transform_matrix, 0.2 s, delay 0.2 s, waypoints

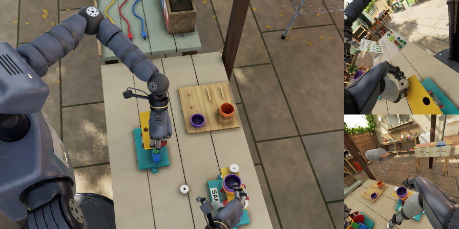R 499 -262 303, 7 76 -64, 100 -9 0, 96, tips 15 -12 123, 21 106 124, 4 106 125, -13 107 122, -28 104 102. L 422 36 181, 1 0 -100, 37 93 0, 22, tips 15 -28 124, 24 -64 125, 6 -65 125, -10 -43 56, -22 -41 51. Base. Camera 189 -553 1403, 23 46 -86, 91 -41 2
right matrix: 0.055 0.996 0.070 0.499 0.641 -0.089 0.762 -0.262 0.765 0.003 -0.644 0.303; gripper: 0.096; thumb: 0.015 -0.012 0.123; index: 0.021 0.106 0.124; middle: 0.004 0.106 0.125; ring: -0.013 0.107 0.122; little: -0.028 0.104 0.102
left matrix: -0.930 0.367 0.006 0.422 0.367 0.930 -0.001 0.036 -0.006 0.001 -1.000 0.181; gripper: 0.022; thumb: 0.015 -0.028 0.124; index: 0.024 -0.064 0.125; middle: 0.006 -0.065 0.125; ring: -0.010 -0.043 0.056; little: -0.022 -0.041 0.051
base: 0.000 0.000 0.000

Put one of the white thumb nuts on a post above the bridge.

right matrix: 0.059 0.996 0.072 0.500 0.641 -0.093 0.761 -0.262 0.765 0.002 -0.644 0.303
left matrix: -0.700 0.714 -0.002 0.423 0.714 0.700 0.001 0.035 0.002 -0.001 -1.000 0.180; gripper: 0.007; thumb: 0.016 -0.046 0.118; index: 0.022 -0.055 0.122; middle: 0.006 -0.054 0.121; ring: -0.010 -0.042 0.056; little: -0.021 -0.041 0.051
